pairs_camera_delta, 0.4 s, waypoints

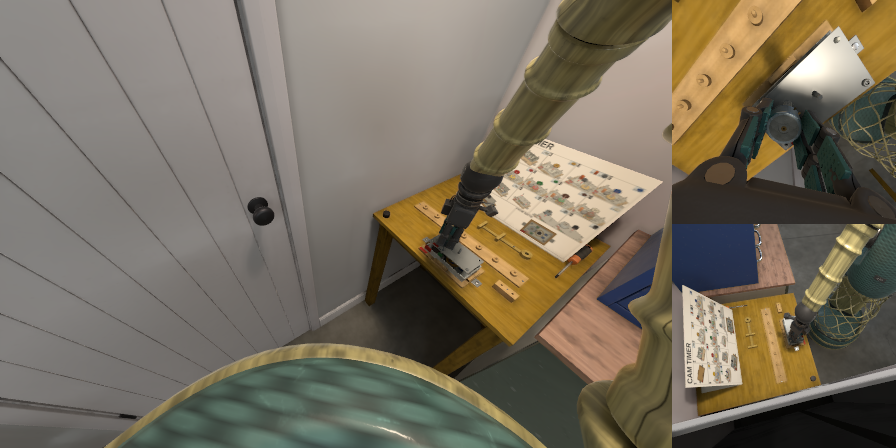R 353 41 708, 1 69 72, -47 64 -61, 39. Camera 1413, 0 -70 -72

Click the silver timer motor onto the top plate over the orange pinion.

position x=-1 y=+11 z=+11 rotation rx=-0.6 ry=-0.1 rz=+0.1 grip=-10
